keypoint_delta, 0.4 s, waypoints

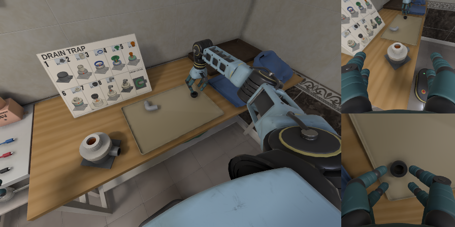R 140 520 593, 0 100 -1, -97 0 -26, 38, tips 18 -27 131, 19 27 131, -19 27 131, -19 -27 131. L -429 341 103, 60 47 64, 73 0 -68, 112, tips 19 66 131, 19 -66 131, -19 -66 131, -19 66 131. Base. Head -32 52. Camera 1388, 0 79 62, 100 0 0

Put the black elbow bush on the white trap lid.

R498541499504499505495500503t500500500i500500500m500500499r500500500 L500500499m500500500r500500500 B500500500
